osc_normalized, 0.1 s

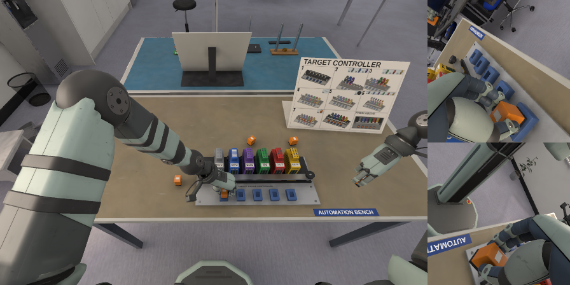R 386 -442 975, 1 1 -100, -50 87 0, 17, tips 13 25 104, 20 54 105, 5 54 105, -8 36 47. L 390 -39 867, 3 -1 -100, 6 100 -1, 15, tips 14 -25 104, 19 -53 105, 5 -52 105, -8 -36 48. Base. Head 0 53. Camera 127 -2 1494, 61 0 -80, 0 -100 0

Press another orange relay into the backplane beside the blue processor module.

[0.000, 0.000, 0.000, 0.000, 0.000, 0.000, 0.95, 0.000, 0.000, 0.000, 0.000, 0.000, 0.000, 0.000, 0.000, 0.000, 0.000, 0.000, 0.000, 0.000, 0.000, 0.000, 0.000, 0.000, 0.000, 0.99, 0.000, 0.000, 0.000, 0.000, 0.000, 0.000, 0.000, 0.000, 0.000, 0.000, 0.000, 0.000, 0.000, 0.000, 0.000, 0.000, 0.000]
